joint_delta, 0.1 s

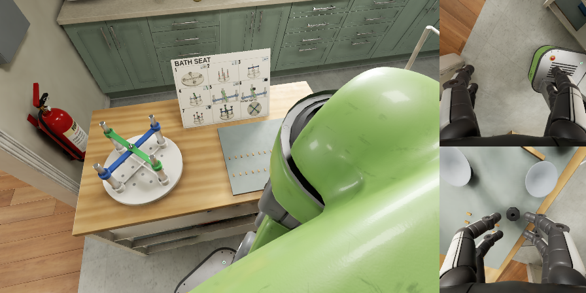R joints 71 -38 80 58 136 125 -113, 193 -520 917, 0 1 -100, -100 3 0, 37, tips 19 -27 147, 18 26 147, -18 26 147, -18 -26 147. L joints 70 -23 27 78 30 -99 58, 173 460 736, 0 0 -100, 14 -99 0, 126, tips 18 74 147, 18 -74 147, -18 -74 147, -18 74 147. Torso joints 797. Base. Head -40 57. Camera 84 -45 1631, 41 -35 -84, -64 -76 0

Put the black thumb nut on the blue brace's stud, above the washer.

R500501493501505493504500t500500500i500501500m500500500r500500500 B500500500
